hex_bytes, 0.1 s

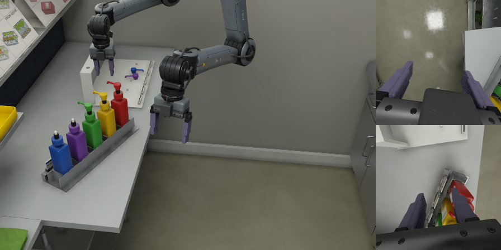R -338 929 1615, 0 100 0, 100 0 -2, 48. L -47 823 1059, -7 99 -16, -92 0 40, 94. Base. Camera 1183, 1 60 80, 100 -1 0

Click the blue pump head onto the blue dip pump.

91A80585D7FC7FE9217C5800800800800800800000800800800
